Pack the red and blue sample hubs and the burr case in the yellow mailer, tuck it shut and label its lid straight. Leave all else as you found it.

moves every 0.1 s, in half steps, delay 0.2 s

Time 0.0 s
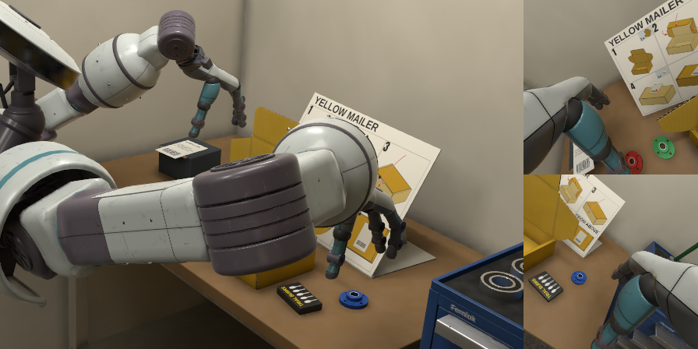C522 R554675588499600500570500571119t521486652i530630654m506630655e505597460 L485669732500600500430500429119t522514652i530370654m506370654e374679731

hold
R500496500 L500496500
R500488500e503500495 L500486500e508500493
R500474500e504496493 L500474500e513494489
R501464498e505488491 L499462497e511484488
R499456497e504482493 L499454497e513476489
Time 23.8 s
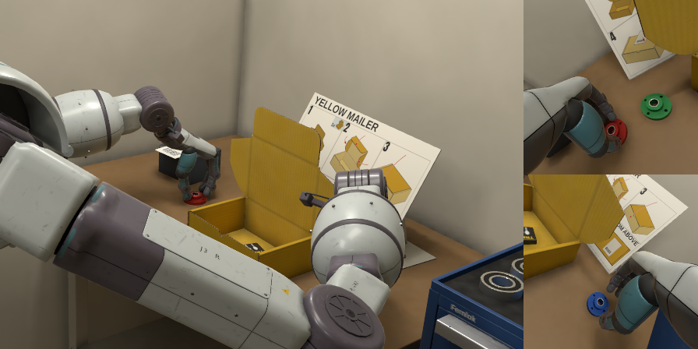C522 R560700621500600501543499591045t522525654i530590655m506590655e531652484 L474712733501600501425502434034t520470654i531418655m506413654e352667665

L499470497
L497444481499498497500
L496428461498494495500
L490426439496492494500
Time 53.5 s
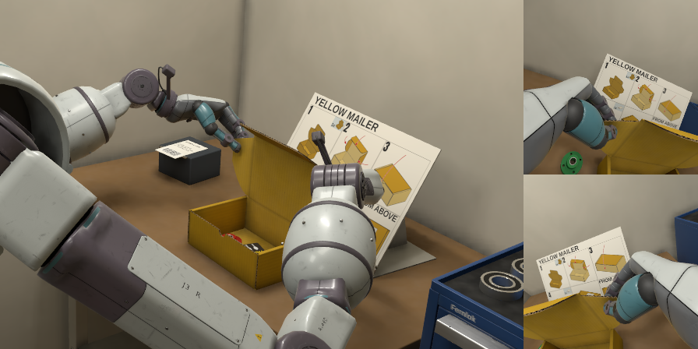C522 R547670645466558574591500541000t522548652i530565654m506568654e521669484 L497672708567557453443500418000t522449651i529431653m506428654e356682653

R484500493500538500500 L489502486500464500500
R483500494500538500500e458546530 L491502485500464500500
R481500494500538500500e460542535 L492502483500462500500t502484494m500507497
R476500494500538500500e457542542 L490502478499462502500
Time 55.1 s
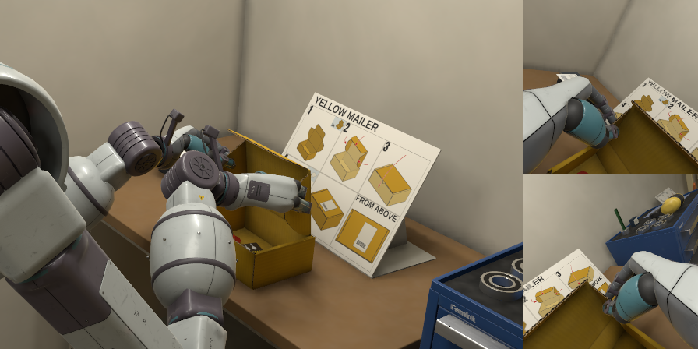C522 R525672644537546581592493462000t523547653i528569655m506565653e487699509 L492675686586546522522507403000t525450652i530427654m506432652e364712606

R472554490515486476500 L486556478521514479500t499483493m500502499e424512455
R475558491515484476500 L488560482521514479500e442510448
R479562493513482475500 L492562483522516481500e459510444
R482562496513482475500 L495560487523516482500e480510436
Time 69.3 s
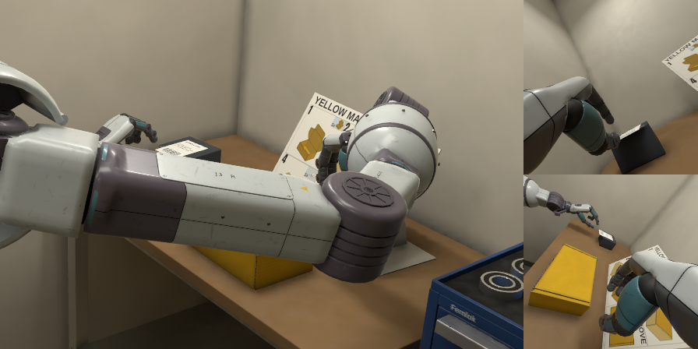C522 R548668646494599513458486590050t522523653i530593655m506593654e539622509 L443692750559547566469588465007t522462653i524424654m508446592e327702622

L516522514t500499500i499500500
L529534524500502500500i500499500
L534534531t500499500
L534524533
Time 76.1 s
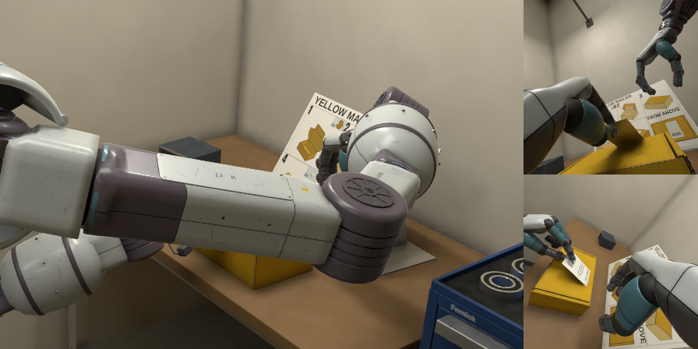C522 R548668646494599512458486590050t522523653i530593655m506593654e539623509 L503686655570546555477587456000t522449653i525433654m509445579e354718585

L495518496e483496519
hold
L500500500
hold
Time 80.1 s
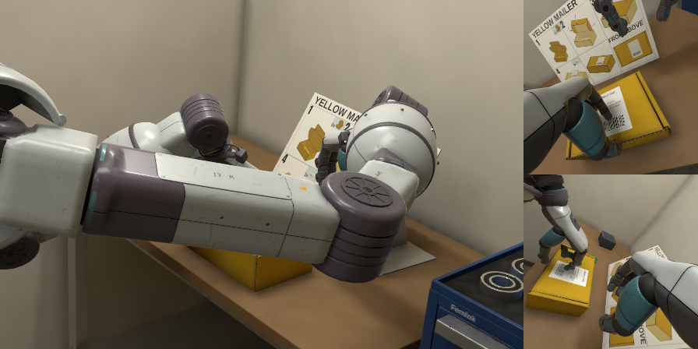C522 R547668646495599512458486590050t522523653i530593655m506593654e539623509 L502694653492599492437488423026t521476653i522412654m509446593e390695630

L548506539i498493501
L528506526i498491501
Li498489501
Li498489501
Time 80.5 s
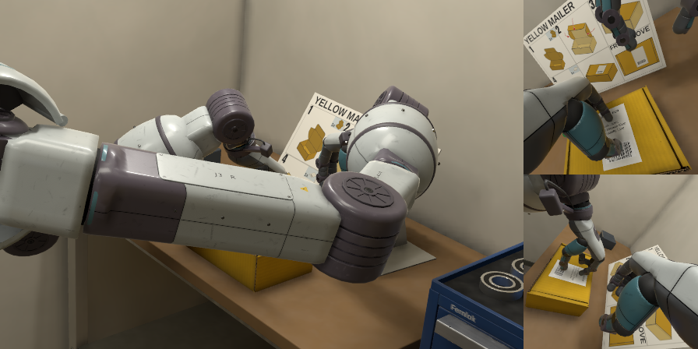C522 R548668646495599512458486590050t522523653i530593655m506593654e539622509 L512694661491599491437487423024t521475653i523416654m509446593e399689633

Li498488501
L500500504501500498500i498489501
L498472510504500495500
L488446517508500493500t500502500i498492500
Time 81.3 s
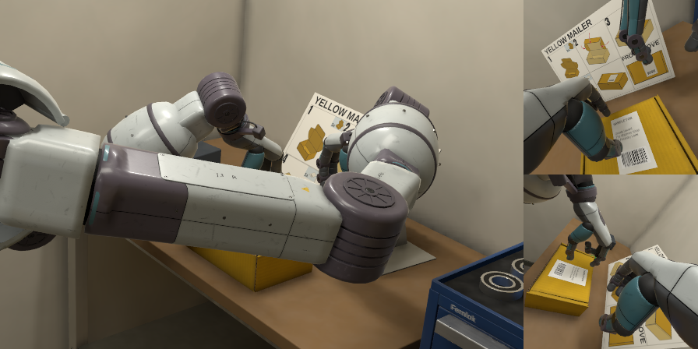C522 R548668646494599512458486590050t522523653i530593655m506593654e539622509 L509683666498600497437496423034t521478653i521401655m509446593e397687636

L419462562514500482500t500509500i500492500
L420462561514500482500e405506525
L420462561514500482500e402502524
L428468553512500483500
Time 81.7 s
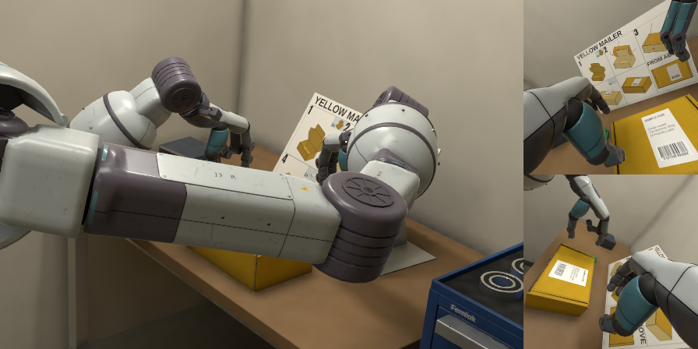C522 R548668646494599512458486590050t522523653i530593655m506593654e539623509 L493674678511599507437513423051t521491653i521393655m509446593e380690641

L457482531507500490500
L487496509
L504500502
hold
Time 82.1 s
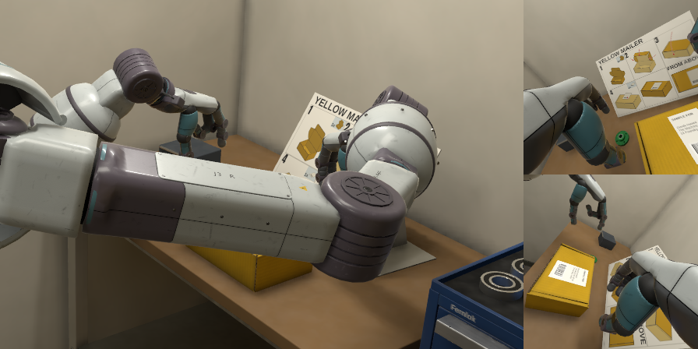C522 R547668646495599512458486590050t522523653i530593655m506593654e539622509 L481668687521597514439524425053t521492653i521392655m509446593e363690644

hold
hold
hold
L500500500
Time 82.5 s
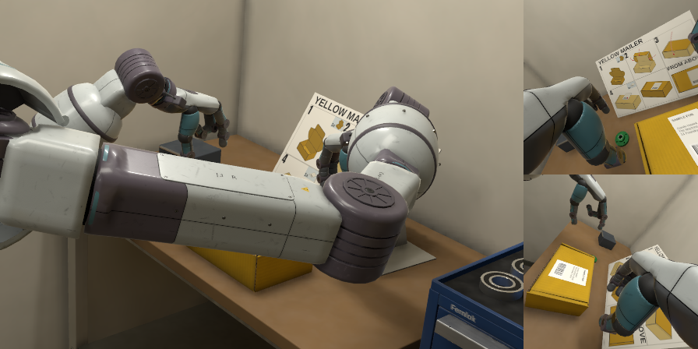C522 R548668646494599512458486590050t522523653i530593655m506593654e539622509 L481668687520597514439524425053t521492653i521392655m509446593e364690644

L500500500
hold
hold
hold
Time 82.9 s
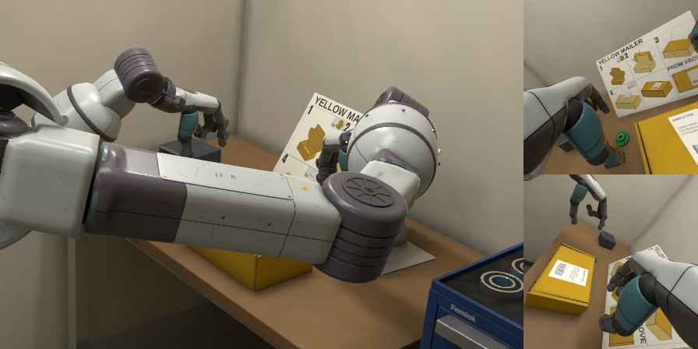C522 R548668646494599512458486590050t522523653i530593655m506593654e539622509 L481668687520597514439524425053t521492653i521392655m509446593e363690644

hold
hold
hold
hold
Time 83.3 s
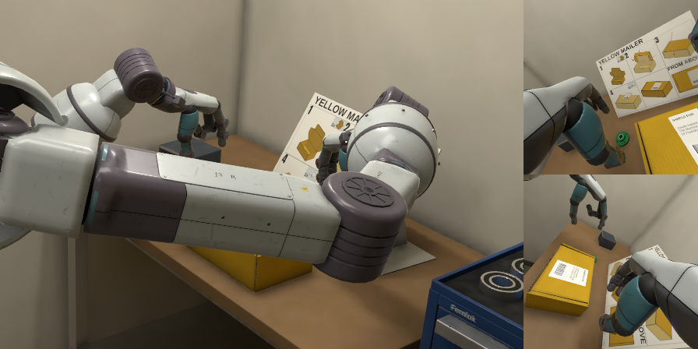C522 R548668646495599512458486590050t522523653i530593655m506593654e539622509 L481668687520597514439524425053t521492653i521392655m509446593e363690644

done
